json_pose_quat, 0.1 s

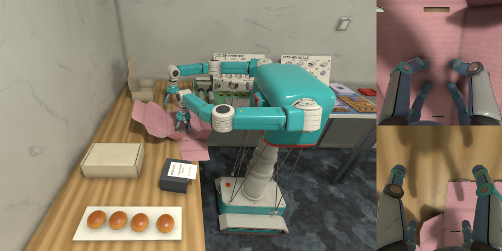R 620 -258 51, 3 0 -100, -81 59 -2, 126, tips 0 -73 123, 72 0 123, 0 73 123, -72 0 123. L 537 2 17, 2 0 -100, 59 81 1, 48, tips 0 31 125, 30 0 124, 0 -30 124, -30 0 124. Base. Camera 500 903 692, 1 -81 -59, -100 -3 3
{"right": {"position": [0.620, -0.258, 0.051], "rotation": [0.014, -0.453, 0.892, -0.007], "gripper": 0.126, "thumb": [0.000, -0.073, 0.123], "index": [0.072, 0.000, 0.123], "middle": [0.000, 0.073, 0.123], "ring": [-0.072, 0.000, 0.123]}, "left": {"position": [0.537, 0.002, 0.017], "rotation": [0.007, 0.312, 0.950, 0.002], "gripper": 0.048, "thumb": [0.000, 0.031, 0.125], "index": [0.030, 0.000, 0.124], "middle": [0.000, -0.030, 0.124], "ring": [-0.030, 0.000, 0.124]}, "base": [0.000, 0.000, 0.000]}

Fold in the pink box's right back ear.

{"right": {"position": [0.620, -0.258, 0.050], "rotation": [0.013, -0.453, 0.892, -0.007], "thumb": [0.000, -0.073, 0.124], "index": [0.073, 0.000, 0.123], "ring": [-0.073, 0.000, 0.123]}, "left": {"position": [0.533, 0.008, 0.011], "rotation": [-0.004, 0.312, 0.950, -0.006], "gripper": 0.052, "thumb": [0.000, 0.035, 0.126], "index": [0.030, 0.000, 0.125], "middle": [0.000, -0.031, 0.125], "ring": [-0.026, 0.000, 0.124]}}
